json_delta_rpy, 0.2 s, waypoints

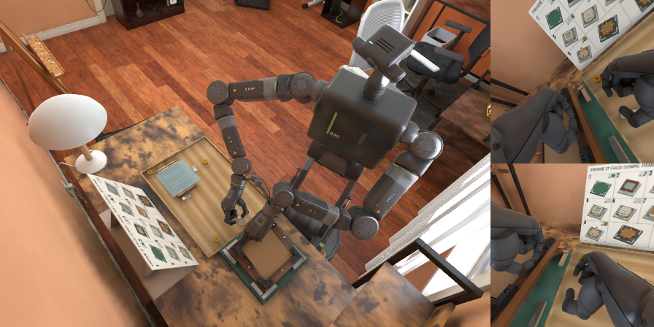R 431 -194 51, 19 59 -78, 96 -28 1, 15, tips 17 26 106, 17 68 108, 6 44 74, -10 40 66, -21 39 60. L 459 -112 85, 2 7 -100, -97 25 0, 0, tips 18 -38 107, 19 -52 108, 6 -45 63, -10 -43 56, -22 -42 51. Base. Camera 893 35 1145, -53 -27 -81, -56 82 8

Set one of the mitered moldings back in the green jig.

{"right": {"position": {"x": -0.2, "y": -0.1, "z": 0.0}, "grip": 0.16, "thumb": {"thumb_x": -0.1, "thumb_y": 0.0, "thumb_z": 0.0}, "index": {"index_x": -0.1, "index_y": -0.1, "index_z": 0.4}, "middle": {"middle_x": 0.0, "middle_y": 0.1, "middle_z": 0.2}, "ring": {"ring_x": -0.1, "ring_y": -0.7, "ring_z": -0.9}, "little": {"little_x": 0.1, "little_y": 0.0, "little_z": -0.2}}, "left": {"position": {"x": -0.5, "y": -1.2, "z": -7.0}, "rotation": {"roll": 1.5, "pitch": -0.3, "yaw": 0.0}, "thumb": {"thumb_x": 1.0, "thumb_y": -12.2, "thumb_z": -6.1}, "index": {"index_x": 4.0, "index_y": 14.9, "index_z": -12.8}, "middle": {"middle_x": 0.0, "middle_y": -0.1, "middle_z": 0.0}, "ring": {"ring_x": -0.9, "ring_y": 0.2, "ring_z": 0.1}, "little": {"little_x": 0.5, "little_y": 0.5, "little_z": 0.6}}, "base": {"forward": 0.0, "left": 0.1, "turn_left": 0.0}}
